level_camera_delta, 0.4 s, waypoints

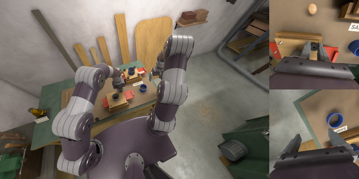R 188 616 503, 0 100 0, -99 0 -15, 94. L -127 675 423, 0 100 0, 96 0 28, 26. Base. Camera 1613, 0 84 54, 100 0 0

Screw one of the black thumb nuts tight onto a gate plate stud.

R500500500 L500500499500526500474 B500500500
